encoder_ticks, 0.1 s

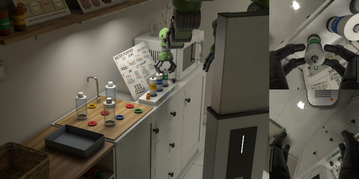R joints -13 -48 84 81 107 163 30, 366 -131 1031, 0 0 -100, 0 100 0, 126, tips 18 -74 147, 18 74 147, -18 74 147, -18 -74 147. L joints -12 52 -1 37 145 106 73, 660 81 918, 0 2 -100, -8 100 1, 40, tips 18 28 130, 18 -28 131, -18 -28 131, -18 28 131. Torso joints 813. Base. Camera -1525 891 1749, 89 -25 -38, -27 -96 -1
1897,1506,3006,2973,3260,3904,2387,126,18,-74,147,18,74,147,-18,74,147,-18,-74,147,1914,2643,2031,2467,3703,3256,2875,40,18,28,130,18,-28,131,-18,-28,131,-18,28,131,813,0,0,2048

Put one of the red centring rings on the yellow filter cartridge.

1897,1506,3006,2973,3260,3904,2387,126,18,-74,147,18,74,147,-18,74,147,-18,-74,147,1914,2642,2035,2470,3700,3263,2871,40,18,29,130,18,-28,131,-18,-28,131,-18,29,131,813,0,0,2048
